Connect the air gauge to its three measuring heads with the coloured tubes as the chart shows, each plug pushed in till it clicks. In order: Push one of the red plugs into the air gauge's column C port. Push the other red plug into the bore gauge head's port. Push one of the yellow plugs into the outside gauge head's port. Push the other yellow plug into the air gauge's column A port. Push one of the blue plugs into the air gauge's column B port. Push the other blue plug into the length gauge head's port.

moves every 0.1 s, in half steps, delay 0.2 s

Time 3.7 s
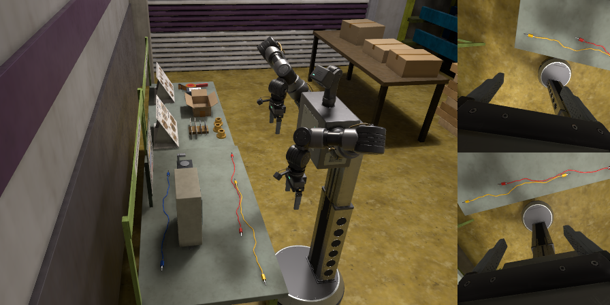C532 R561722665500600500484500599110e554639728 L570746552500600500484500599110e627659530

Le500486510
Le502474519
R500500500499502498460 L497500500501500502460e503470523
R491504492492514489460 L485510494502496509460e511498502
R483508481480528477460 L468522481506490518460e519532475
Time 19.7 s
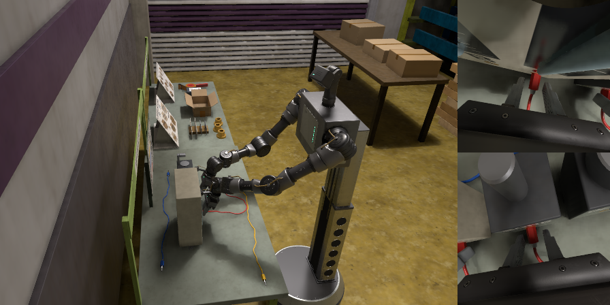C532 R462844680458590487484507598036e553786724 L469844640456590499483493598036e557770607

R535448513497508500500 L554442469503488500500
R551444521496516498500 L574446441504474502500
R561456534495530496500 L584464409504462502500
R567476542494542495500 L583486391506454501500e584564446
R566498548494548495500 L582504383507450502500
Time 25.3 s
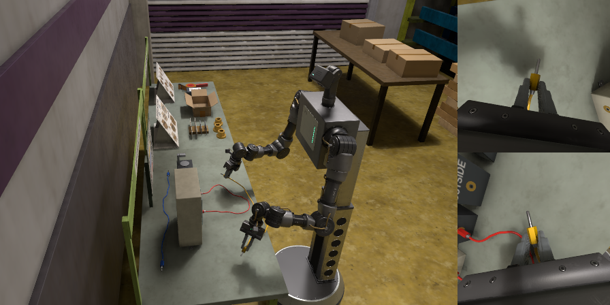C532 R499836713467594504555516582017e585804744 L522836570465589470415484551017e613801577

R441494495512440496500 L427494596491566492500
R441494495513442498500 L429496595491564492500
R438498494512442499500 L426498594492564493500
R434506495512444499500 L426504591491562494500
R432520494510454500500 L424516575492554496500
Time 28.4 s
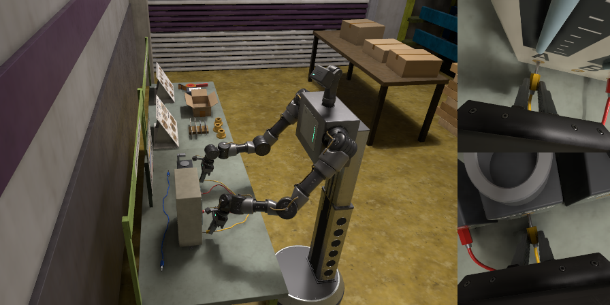C532 R462844712471596495484500599017e554788730 L481844601458590493483500599017e572781580

R486500498 L486500498
R483500498 L482500496
R483500498 L482500496
R483500498 L485498497
R480500497 L482500496
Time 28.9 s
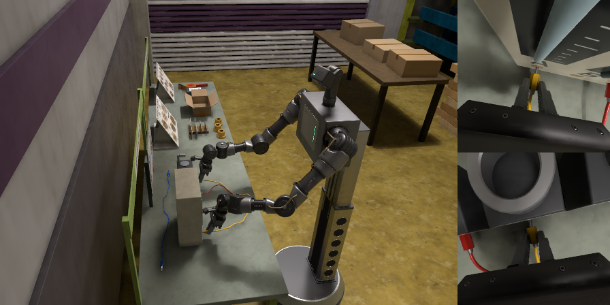C532 R460844712472596496484500599017e551785730 L478844601458590493484500599017e570779582

R476500495 L476500495
R472500496 L474500495
R472500496 L474500495
L479500496
R489500498 L490500497
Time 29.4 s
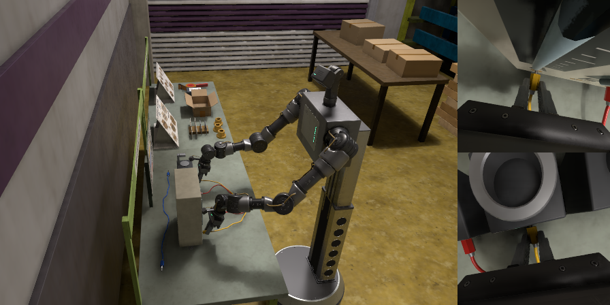C532 R458844711472596496484500599017e547782729 L476844601459591493484500599017e567777583

R496500501 L497500500
R497500500 L499500498
hold
R497500500 L499498498
hold
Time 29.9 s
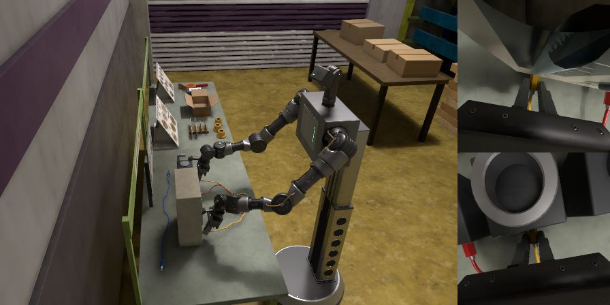C532 R457844711472596496484500599017e548783729 L475844601458590493484500599017e568778582

hold
R500500500500500500519 L500498500500500500519
hold
L503500500
hold
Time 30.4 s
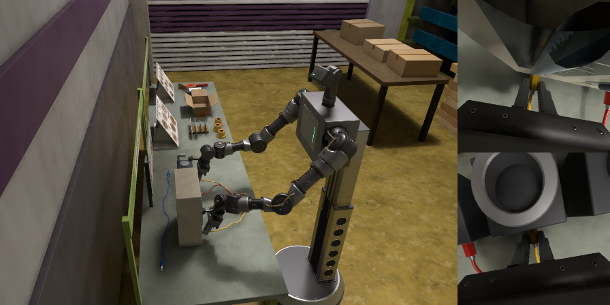C532 R457844711472596496484500599017e548783729 L475844601458591493484500599017e568778582

hold
L500500500
hold
hold
hold
R508482501 L514476502e509504486
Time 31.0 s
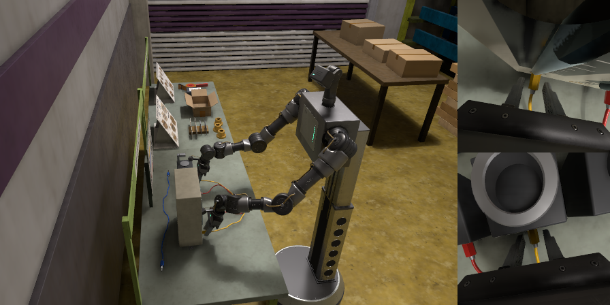C532 R457844711471596496484500599036e548783729 L475844600458590493484500599036e568778582

R516462505 L532450499500496500500e521512479
R533444517498502501500 L556434475500484500500
R544436532 L577436446500468500500
R557446555500506503500 L586458412500454500500
R560460572498508504500 L586482392501444502500
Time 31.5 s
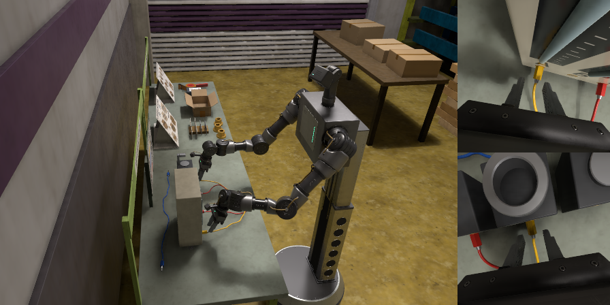C532 R463835715471595495485500599036e555788731 L485833596459590489473500596036e576783578

R564480587498508504500 L588500381500436500500
R562490591498508504500 L588502378500434500500
R560494592498510504500 L589502379500434500500
R560494592498510507500 L590502381500436500500
R562494591498510507500 L590502381500436500500
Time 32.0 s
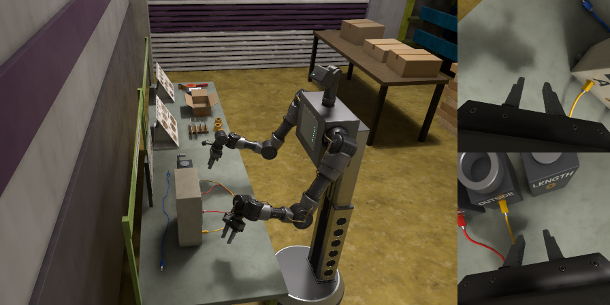C532 R478829735466594495492502600036e570798733 L506831568468590471429498571036e593794578

R563496593499510506500 L592502380500436500500
R560496592498510504500 L590502381500436500500e540508480
R560496592498508504500 L592502383500436500500e535502473
R560494592499510506500e502498466 L592502383498434501500e533498467
R559494591499510506500e493494470 L591502385498436501500
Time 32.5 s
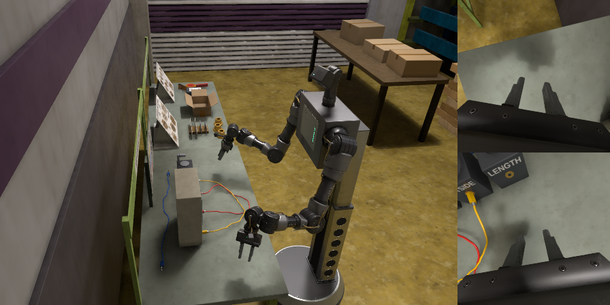C532 R493827758461592496500504600036e579802727 L529831539487590459403497523036e604797574

R559494588499510506500e483490478 L591502385498436501500
R555494582498508504500 L588500391500438500500
R546496570500508503500 L580500401500444500500
R537498562500506503500 L572500413498450501500
R532498551500506503500 L558498428498458501500
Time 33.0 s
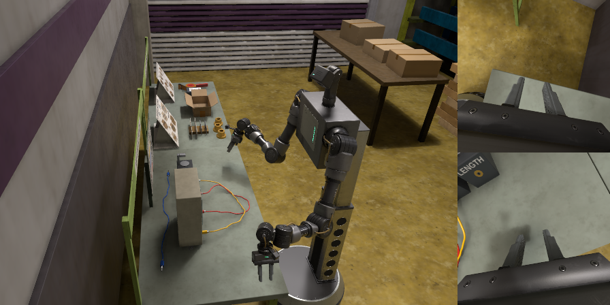C532 R507826778456590498507506600036e575799721 L550832511509591459404496471036e611795564

R527498542 L546498442498466501500
R515498523501502502500 L527500467500482500500
hold
hold
L498498501499500498500
